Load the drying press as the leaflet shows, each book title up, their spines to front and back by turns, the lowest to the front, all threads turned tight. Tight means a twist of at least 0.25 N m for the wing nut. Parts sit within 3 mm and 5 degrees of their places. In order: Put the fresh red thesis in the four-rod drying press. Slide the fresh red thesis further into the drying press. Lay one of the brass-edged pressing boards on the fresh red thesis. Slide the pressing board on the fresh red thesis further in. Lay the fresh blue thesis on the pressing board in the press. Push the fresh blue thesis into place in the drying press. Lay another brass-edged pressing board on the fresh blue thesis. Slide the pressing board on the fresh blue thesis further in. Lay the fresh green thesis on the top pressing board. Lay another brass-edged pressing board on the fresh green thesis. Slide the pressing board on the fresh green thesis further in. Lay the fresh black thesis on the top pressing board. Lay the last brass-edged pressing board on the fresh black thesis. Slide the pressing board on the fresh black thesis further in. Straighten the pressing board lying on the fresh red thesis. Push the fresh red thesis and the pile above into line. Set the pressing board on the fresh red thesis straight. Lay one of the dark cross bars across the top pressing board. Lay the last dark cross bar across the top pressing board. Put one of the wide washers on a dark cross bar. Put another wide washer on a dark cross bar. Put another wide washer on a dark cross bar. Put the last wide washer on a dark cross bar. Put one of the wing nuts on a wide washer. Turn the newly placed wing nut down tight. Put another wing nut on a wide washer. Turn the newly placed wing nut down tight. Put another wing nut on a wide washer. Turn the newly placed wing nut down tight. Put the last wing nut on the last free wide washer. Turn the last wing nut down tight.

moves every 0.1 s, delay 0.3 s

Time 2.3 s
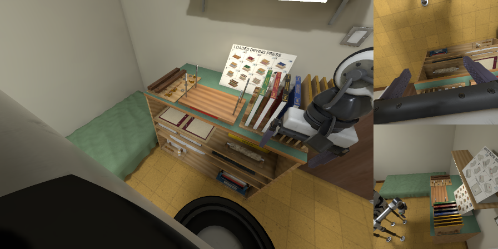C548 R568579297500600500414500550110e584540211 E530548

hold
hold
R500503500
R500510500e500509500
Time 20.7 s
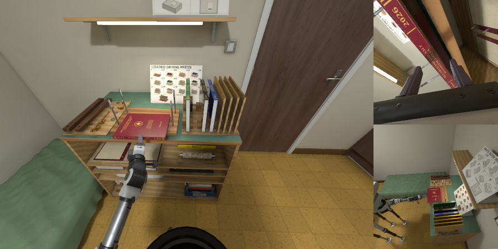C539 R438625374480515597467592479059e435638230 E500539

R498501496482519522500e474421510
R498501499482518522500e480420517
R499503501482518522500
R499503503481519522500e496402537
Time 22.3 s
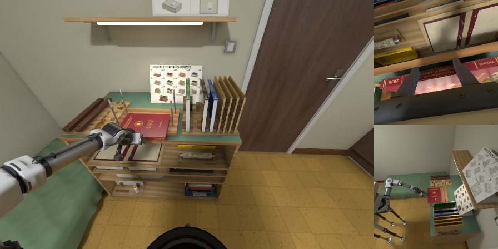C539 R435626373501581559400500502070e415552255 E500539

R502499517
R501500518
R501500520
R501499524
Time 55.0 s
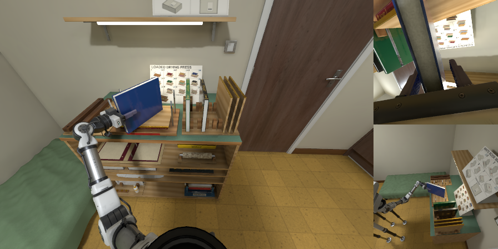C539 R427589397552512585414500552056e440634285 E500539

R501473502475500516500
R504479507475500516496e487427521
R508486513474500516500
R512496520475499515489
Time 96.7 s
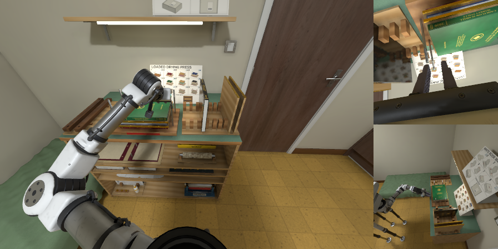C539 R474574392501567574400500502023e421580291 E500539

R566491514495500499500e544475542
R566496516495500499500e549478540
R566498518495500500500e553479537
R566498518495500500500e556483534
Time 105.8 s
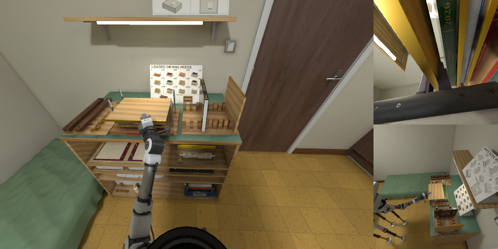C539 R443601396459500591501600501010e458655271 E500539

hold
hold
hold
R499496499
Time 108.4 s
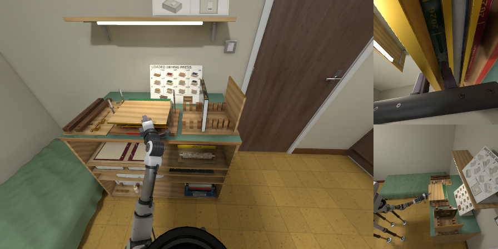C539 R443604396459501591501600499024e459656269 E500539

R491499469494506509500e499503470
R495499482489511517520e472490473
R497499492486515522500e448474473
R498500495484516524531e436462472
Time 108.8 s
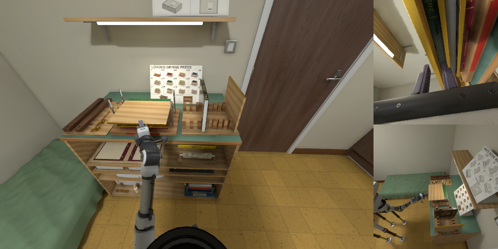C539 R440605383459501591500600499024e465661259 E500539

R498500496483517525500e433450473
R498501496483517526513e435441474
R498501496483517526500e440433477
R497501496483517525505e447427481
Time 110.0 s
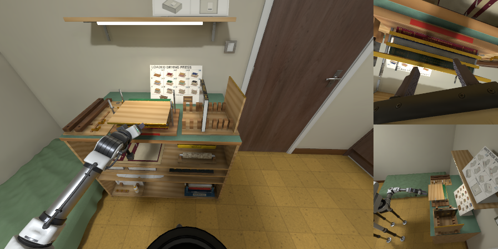C539 R437605377501546589410540481070e413597239 E500539

R499501507492508513500
R499501511495505508500
R500501513
R500500513
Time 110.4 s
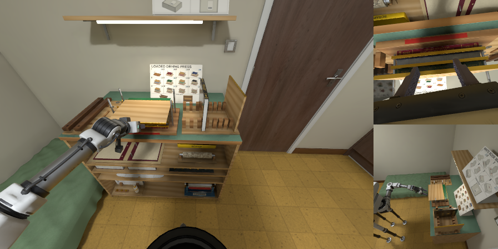C539 R437605379502564577400507496070e411573247 E500539

R500500516e501498516
R500500521e501498518
R500500523e502499521
R500501522e502503519
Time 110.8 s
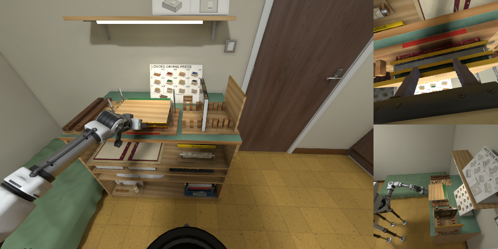C539 R436605383500567574400500501070e411570253 E500539

R499500519501501500500e502503516
R498500515500502500500e502502513
R498500509e501500506
hold
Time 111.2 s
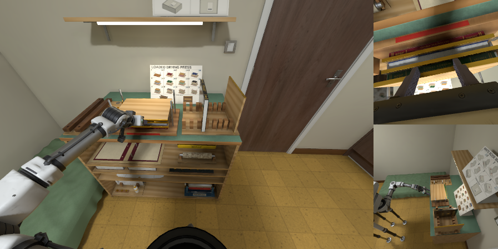C539 R436606392500567574400500501070e412571261 E500539

hold
hold
R500500502
R500500503
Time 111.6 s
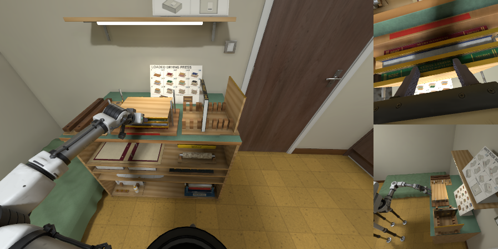C539 R436606396502567574400500503070e412571264 E500539

R501500504
R500500503
R500501503
R500500499
R502498489501501501500
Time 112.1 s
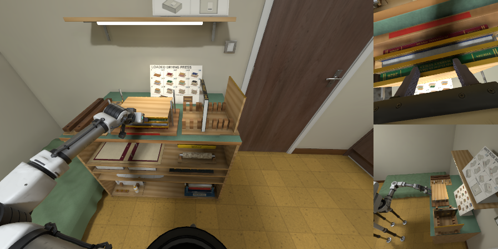C539 R436606396502567574400500503070e412571265 E500539

R505494478501502503493
R515493477504507513500e497490477
R525493482508513525486e499487483
R532495490511517534500e500490492
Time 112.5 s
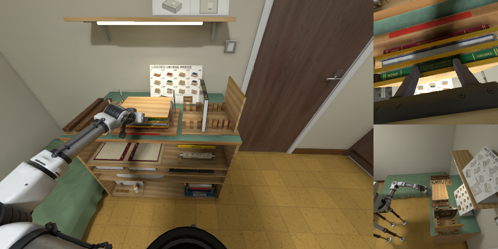C539 R436606395502567574400499503070e412571264 E500539

R535495494512519537493e501496500
R536494496512520538500e501498504
R537495496512520538493e501500506
R537494497512519538500e501500509
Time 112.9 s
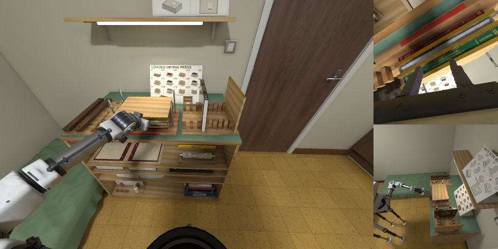C539 R445604388495559581406469516056e412567257 E500539

R538494497512519538494e501499510
R539495497511518539500e503494515
R541497498511517540497e505490521
R544497501509515541500
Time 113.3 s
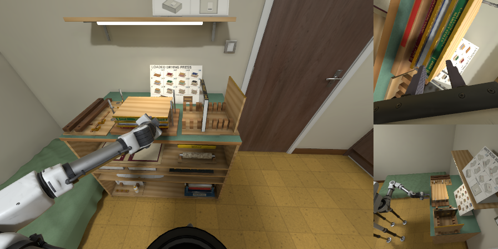C539 R460602386492540591443423529042e412567260 E500539

R545498503508513542500
R547499505506510543500
R547501507506507543500e528478557
R548501509506505544500e532485559
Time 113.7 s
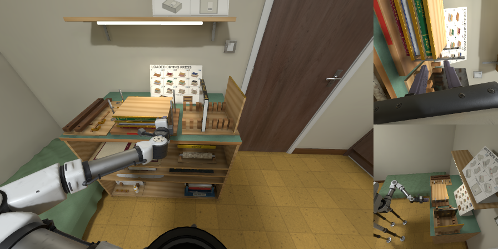C539 R476600386497523597500403523033e414562269 E500539

R548502509506504544500e534497557
R549502509505504544500e537500553
R548502509505504543500e538504548
R546502509505504541500e535507541
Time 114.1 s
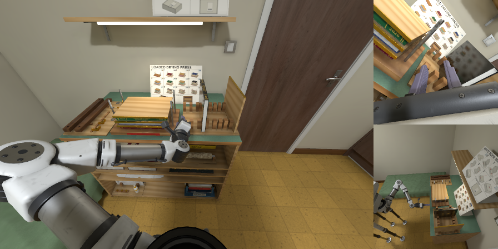C539 R495600388497513599558420512033e425554290 E500539

R542502508504503538500e536502535
R534501506503502530500e529501526
R524500504503502521500e517504516
R512501502501501511500e505506507
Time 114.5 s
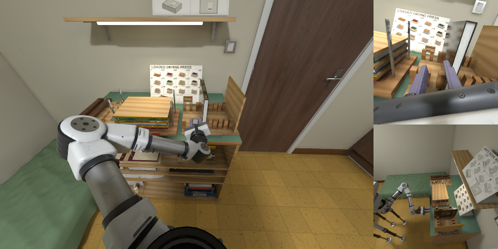C539 R514601392498504600594467503033e440555310 E500539

hold
hold
hold
R500502511
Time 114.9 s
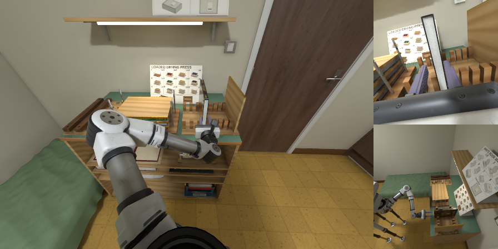C539 R525601394500500600600499500033e448556318 E500539

R500504523
R500504536
R500502542
R500501544e511505509
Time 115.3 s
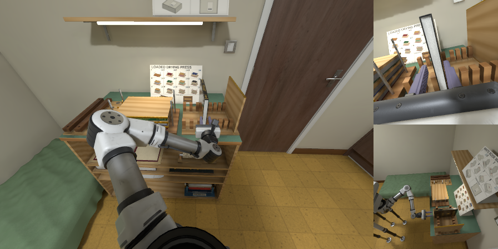C539 R525601395500500600600499500033e448557318 E500539

R501500541e512504509
R500500531e510503507
R500500521
R500500510
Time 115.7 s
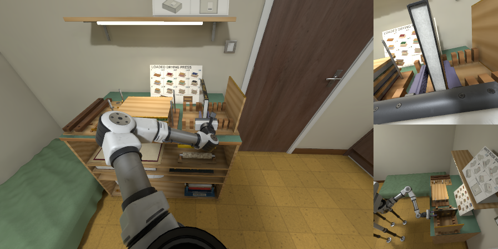C539 R525603411500500600600499500033e452560322 E500539

hold
hold
R500500500500501500467
hold
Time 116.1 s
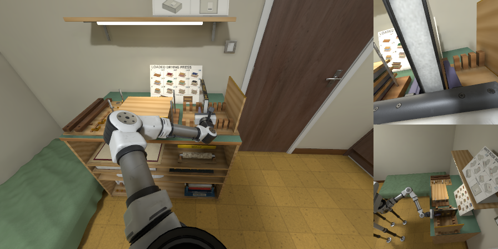C539 R525603421500500600600499500033e455561324 E500539

hold
hold
hold
hold
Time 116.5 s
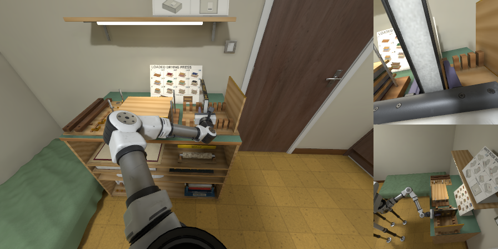C539 R525603421501500600600499499033e454561323 E500539

hold
hold
R499488499500500501500
R499473497
R499450495
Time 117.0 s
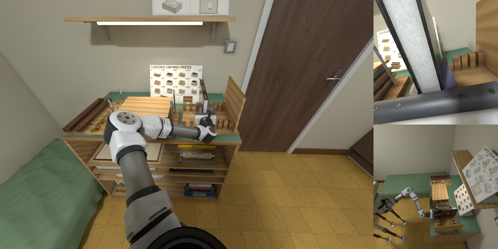C539 R526603421501501600600499499024e454561324 E500539

R499432493e488479485
R499422494e483491485
R499423494e482501487
R499422494e486502490
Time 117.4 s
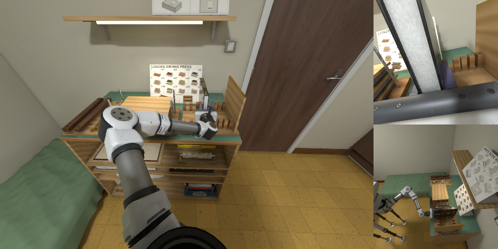C539 R525595419501505600600499499024e453554320 E500539

R500423492506500499500e488506493
R495424491506500495500e490503493
R487430490505500488500
R472449489504500475500
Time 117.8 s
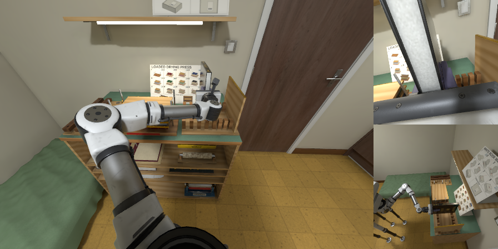C539 R525566417500505600600500500024e447550314 E500539

R459471488504499463500
R450489489503499456500
R449493489503499454500
R450494488503499454500
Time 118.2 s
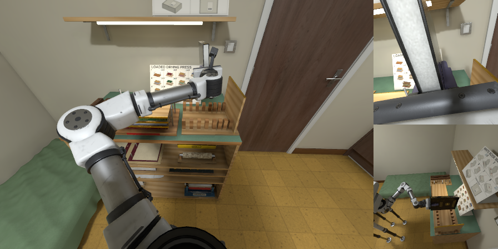C539 R520541413502504600598482499024e441550310 E500539

R450494488503499455500
R451495488503499455500e488556484
R451496489503500455500e492553484
R452497490501501455500
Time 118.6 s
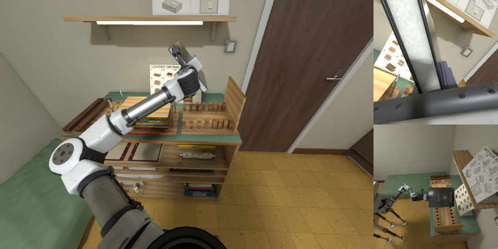C539 R500538409502504600569428502024e430572303 E500539

R452501492498503455500
R452504494494504456500
R454507496493506457500
R456507497492508458500
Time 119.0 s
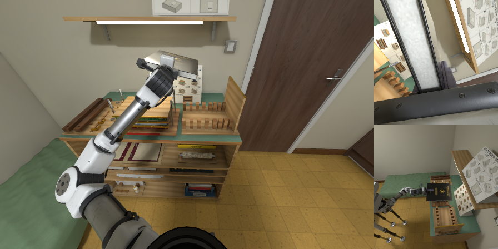C539 R480538404504504600513401504024e426591297 E500539

R456508498492508458500e502524489
R456508497491508458500e503519492
R456508497490508458500e504517495
R457507497490509458500e505514499
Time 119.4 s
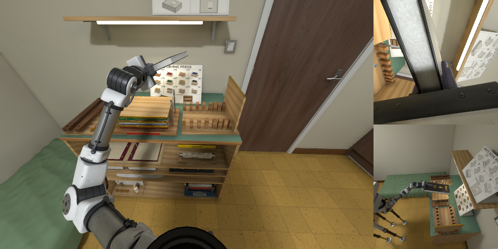C539 R461542403519513597456413520024e426603292 E500539

R457509498491508458500e506514501
R461521498492507462500e509521499
R468537498493506468500e511528496
R480549499496504480500e514535492
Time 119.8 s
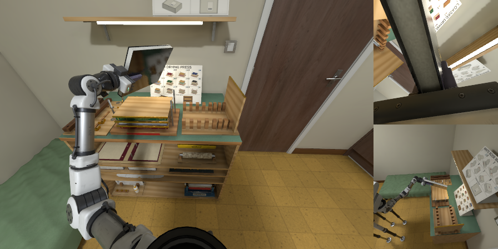C539 R443547401540512591420456541024e427608290 E500539

R491552499500502490500e515537490
R499543499e514532491
R501529499e512523493
R501512499
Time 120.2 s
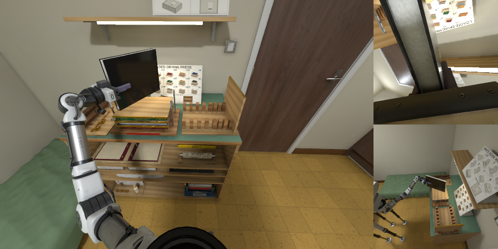C539 R430561401552503586414499552024e430617289 E500539

hold
hold
R501496499503500497500
R501496499504500497500
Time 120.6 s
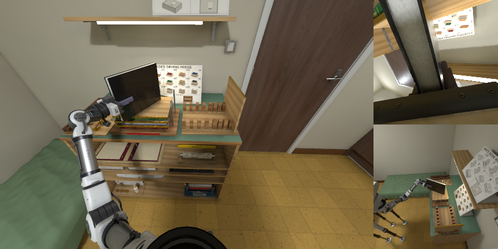C539 R429576401552503585415501552024e434626286 E500539

hold
R500496499504500498500
R500496499
R500498499504500498500
